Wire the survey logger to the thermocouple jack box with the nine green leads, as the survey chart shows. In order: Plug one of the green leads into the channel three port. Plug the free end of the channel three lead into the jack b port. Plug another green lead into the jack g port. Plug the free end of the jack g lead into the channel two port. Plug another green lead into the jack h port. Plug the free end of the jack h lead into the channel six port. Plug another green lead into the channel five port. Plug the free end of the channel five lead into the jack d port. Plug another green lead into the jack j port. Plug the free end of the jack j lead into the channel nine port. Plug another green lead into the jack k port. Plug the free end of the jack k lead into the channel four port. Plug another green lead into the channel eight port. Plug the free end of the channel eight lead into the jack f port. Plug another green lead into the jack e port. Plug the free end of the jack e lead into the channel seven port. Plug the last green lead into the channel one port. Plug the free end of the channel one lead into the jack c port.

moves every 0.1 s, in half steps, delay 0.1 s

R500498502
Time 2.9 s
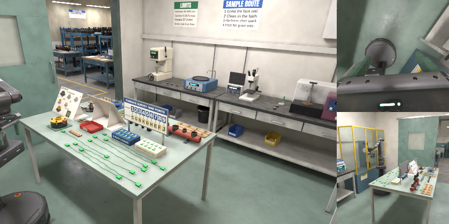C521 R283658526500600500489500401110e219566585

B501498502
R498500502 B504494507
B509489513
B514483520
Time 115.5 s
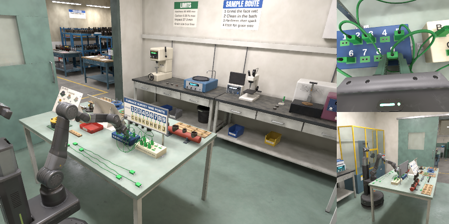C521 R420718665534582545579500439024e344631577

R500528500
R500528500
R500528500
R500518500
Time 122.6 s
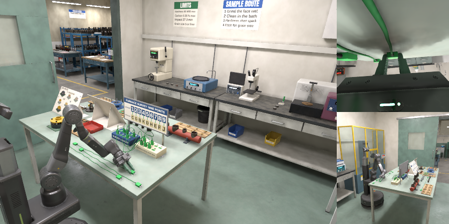C521 R446735565568557454556500583024e358631563

R495430526510508503500
R507426542525520504500
R517436550536528505500
R522452549540530507500
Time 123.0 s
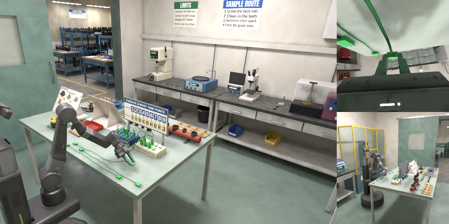C521 R447721572563564456563491577024e350628561

R524466545543532508500
R522472543546532508500
R522472543546532508500
R525472544543532508500
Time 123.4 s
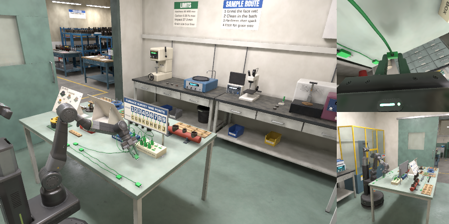C521 R452713582549580466580473554024e350628562

R527476542543532508500
R527478542543532508500
R527476542545532506500
R527476542545532506500
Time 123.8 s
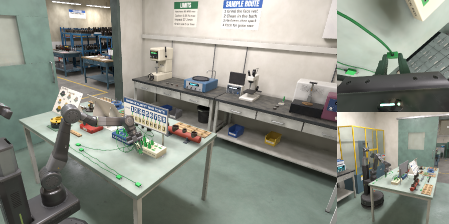C521 R458709591538591484591466523024e355630563

R527476542543532508500
R527476542543532508500
R527480542545532506500
R528480544545534506500
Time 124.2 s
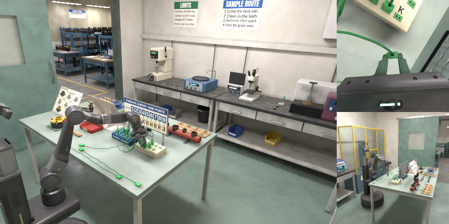C521 R464704601532595505594469489024e360632564

R528482544545532506500
R528488547545532506500
R529494548545532506500
R532504553545532506500
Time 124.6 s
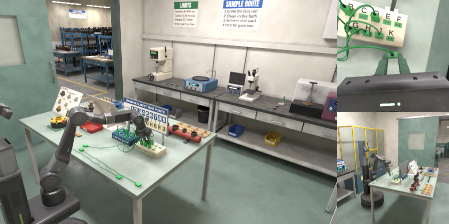C521 R471701611531591528589482458024e365634564

R532528549538528507500
R524552539528520504500
R515564526517512502500
R508554514
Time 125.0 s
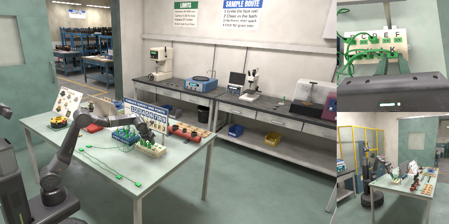C521 R477709621534583544580499440024e371638566

R501536504502500499500
R497516500
hold
hold
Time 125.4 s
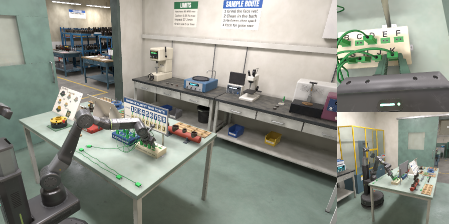C521 R478716622535582545580500439024e373639567

hold
R497500500
R497504500
R497510500
R497514500
R499518498
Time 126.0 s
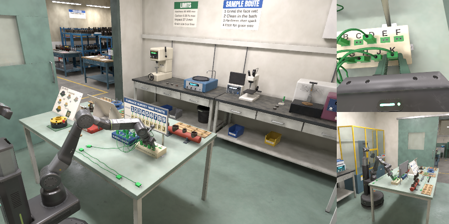C521 R478717622535582545580500439024e373640568

R499524498
R498528501
R498528501
R498526501
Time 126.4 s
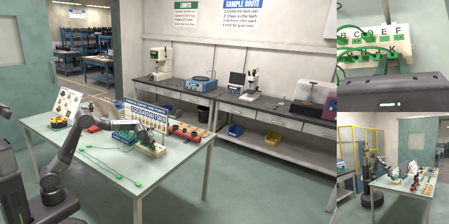C521 R478720622536581546580499439024e374640568

hold
R498508501
R498498501
R497496500
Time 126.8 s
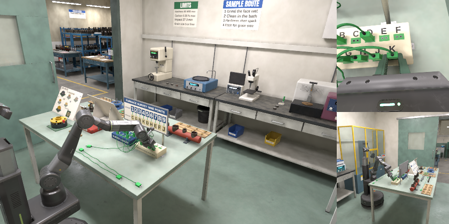C521 R478721622535582546579500439024e374640568

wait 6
R497494500500500500510
hold
hold
hold
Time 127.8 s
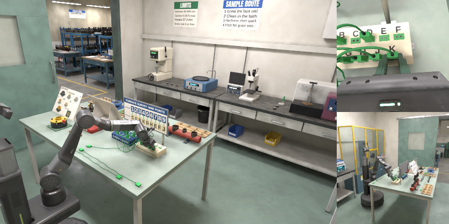C521 R478721622535582545579500439024e374640568

hold
hold
R494484495
R486454485
